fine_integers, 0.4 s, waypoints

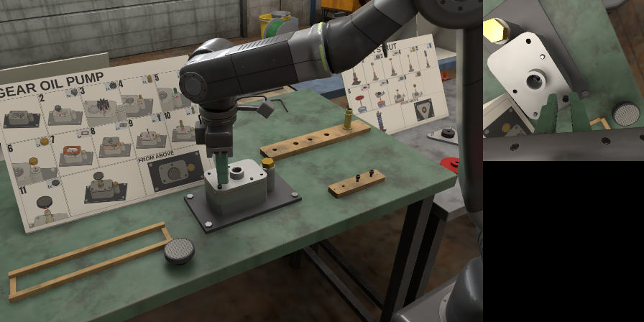R 479 309 947, 0 0 -100, -88 48 0, 16. Camera -122 593 1401, 74 -40 -54, -49 -87 -3
47925,30857,94660,16026,-26971,37,1611

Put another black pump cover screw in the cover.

46008,22134,96436,22610,-21769,39,2884
